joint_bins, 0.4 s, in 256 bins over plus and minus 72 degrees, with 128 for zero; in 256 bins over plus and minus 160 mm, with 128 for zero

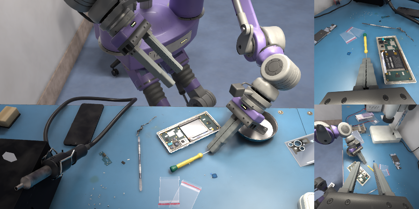R joints 41 -5 102 51 71 99, 408 -349 991, 62 33 -71, 47 -88 0, 40. L joints -27 51 110 42 73 95, 494 -295 775, -16 -70 -70, -98 21 1, 0. Torso joints 225. Camera 764 -653 1365, -58 42 -70, 64 77 -7

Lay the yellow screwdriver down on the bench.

128 128 128 128 128 128 126 128 128 128 128 128 128 46 128
